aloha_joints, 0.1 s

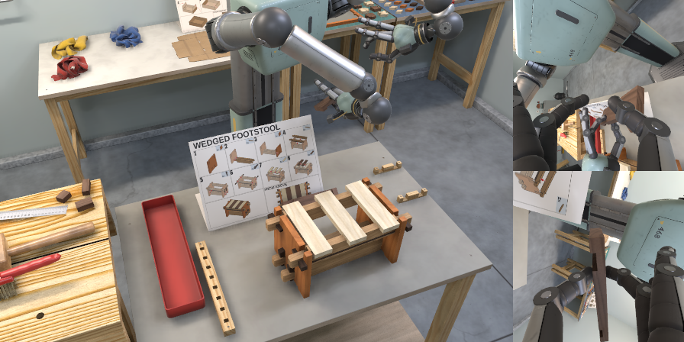R joints 118 10 -140 85 -24 98 3, 400 -46 1199, -90 19 -39, -43 -24 87, 9, tips 0 -13 144, 23 83 143, 0 13 146, -23 78 145. L joints 132 28 -128 94 -59 96 28, 396 96 1326, -76 -43 -48, 27 47 -84, 24, tips 0 22 144, 23 -101 130, 0 -20 146, -23 -99 133. Torso joints 845. Base. Camera 1312 -945 1995, -64 42 -65, 57 82 -3
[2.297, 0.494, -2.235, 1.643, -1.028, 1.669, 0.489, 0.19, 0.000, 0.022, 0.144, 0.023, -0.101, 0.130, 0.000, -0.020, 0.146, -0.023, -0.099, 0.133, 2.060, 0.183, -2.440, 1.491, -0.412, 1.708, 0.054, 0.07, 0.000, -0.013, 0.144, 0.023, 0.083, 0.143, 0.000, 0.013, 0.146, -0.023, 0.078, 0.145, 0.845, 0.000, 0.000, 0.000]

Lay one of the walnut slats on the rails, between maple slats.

[2.297, 0.494, -2.234, 1.643, -1.029, 1.668, 0.490, 0.19, 0.000, 0.022, 0.144, 0.023, -0.103, 0.129, 0.000, -0.020, 0.146, -0.023, -0.103, 0.129, 2.098, 0.148, -2.445, 1.499, -0.286, 1.801, -0.053, 0.00, 0.000, 0.014, 0.127, 0.023, 0.088, 0.140, 0.000, -0.028, 0.116, -0.023, 0.078, 0.145, 0.845, 0.000, 0.000, 0.000]
